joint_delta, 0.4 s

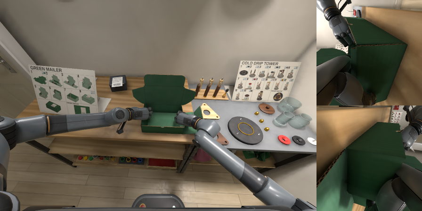R joints 1 40 -36 111 24 -21 -59, 569 -141 840, 85 -6 -53, 8 100 2, 0, tips 15 33 108, 24 47 107, 6 45 63, -14 43 56. L joints 53 61 -88 95 -57 -4 68, 581 84 850, 75 -2 -66, 4 100 1, 14, tips 16 -35 122, 25 -67 124, 6 -63 124, -14 -61 121. Torso joints 682. Base. Head 0 49. Camera 126 0 1435, 66 0 -75, 0 -100 0

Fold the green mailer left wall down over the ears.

R493489497478485530483500t506520489i499488491m500500500r500500500 L434464563453476526474486t505476490i498522493m500511496r500502500 B500500501
